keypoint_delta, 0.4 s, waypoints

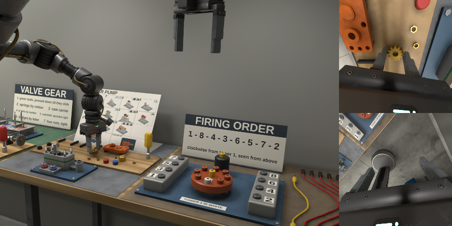R 59 -2 681, 0 100 0, 61 0 -79, 110. L -321 451 1260, 1 100 0, -59 0 -81, 39. Camera 484, 1 22 98, 100 -3 0

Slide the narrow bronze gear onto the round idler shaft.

R500500499 L448416415510499503487500494
